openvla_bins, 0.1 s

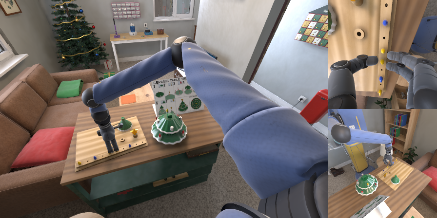R -303 223 825, 1 76 65, 41 59 -70, 19, tips 0 -21 159, 15 20 160, -15 20 160. Camera 784, 0 -76 -65

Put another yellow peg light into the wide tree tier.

128 130 128 128 128 128 31 128 128 128 128 128 128 128 128 128
